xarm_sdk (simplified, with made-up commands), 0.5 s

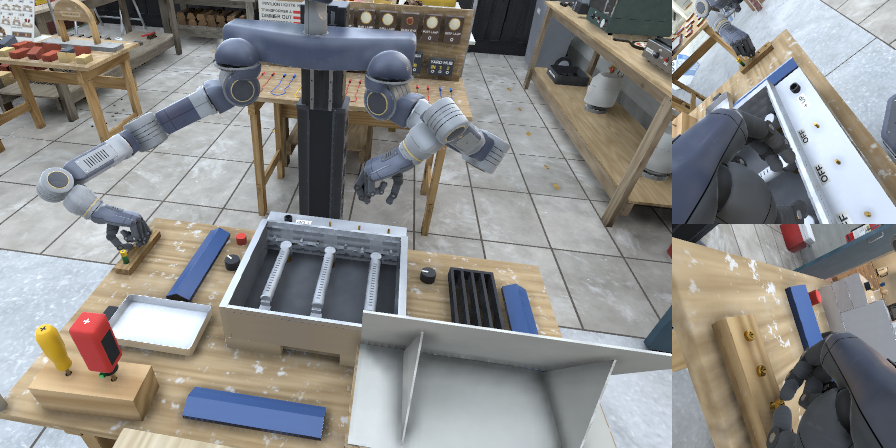R 477 -384 27, 27 27 -92, -53 84 9, 0, tips 17 35 106, 19 55 108, 7 43 71, -10 40 63, -22 40 57. L 400 221 223, 0 0 -100, 0 100 0, 35, tips 15 -22 124, 24 -72 125, 6 -72 125, -10 -40 66, -21 -39 59. Base. Camera 1217 229 761, -79 -10 -61, -15 99 4
right.set_servo_cartesian([476.6, -383.6, 26.9, 174.7, 21.9, -149.8])
right.set_gripper_position(0)
right.move_thumb(17.1, 34.5, 106.1)
right.move_index(18.6, 55.3, 107.9)
right.move_middle(6.6, 43.3, 70.9)
right.move_ring(-9.6, 40.3, 63.3)
right.move_little(-21.5, 39.6, 56.7)
left.set_servo_cartesian([399.8, 221.4, 223.1, 179.7, -0.2, -179.9])
left.set_gripper_position(306)
left.move_thumb(14.8, -22.1, 124.1)
left.move_index(23.8, -71.6, 124.9)
left.move_middle(6.2, -71.8, 124.8)
left.move_ring(-9.7, -39.9, 65.8)
left.move_little(-21.5, -39.0, 59.5)
base.move(0.0, 0.0, 0.0)

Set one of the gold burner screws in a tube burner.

right.set_servo_cartesian([487.3, -360.2, 92.0, 174.7, 21.9, -157.9])
right.move_thumb(17.0, 36.2, 105.2)
right.move_index(18.7, 53.3, 106.9)
right.move_middle(6.5, 43.3, 70.8)
right.move_ring(-9.7, 40.4, 63.2)
right.move_little(-21.4, 39.6, 56.5)
left.set_servo_cartesian([399.6, 221.4, 223.1, 179.7, -0.1, -179.9])
left.set_gripper_position(308)
left.move_thumb(14.9, -22.7, 124.1)
left.move_index(23.8, -71.6, 124.8)
left.move_middle(6.1, -71.8, 124.8)
left.move_ring(-9.8, -39.8, 65.8)
left.move_little(-21.1, -39.1, 59.0)
base.move(0.2, -0.1, 0.0)
